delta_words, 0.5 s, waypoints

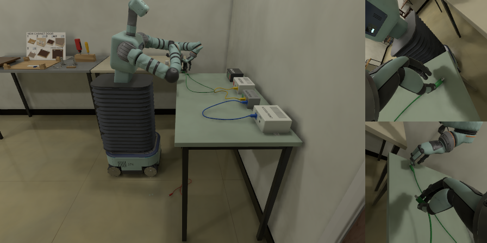R 5 458 1593, 0 100 0, 70 -1 71, 8, tips 12 29 104, 20 49 105, 5 49 105. L 43 495 1762, 8 100 1, 92 -8 39, 20, tips 13 -23 105, 20 -56 105, 5 -56 106. Base. Camera 1343, 0 50 87, 100 0 0

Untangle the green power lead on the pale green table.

R right 0 close 8t501511497i499495498m499494497 L down 39 near 1 tipnear 2 tipleft 4 close 1t500500500i500500500m500499499 B500500500
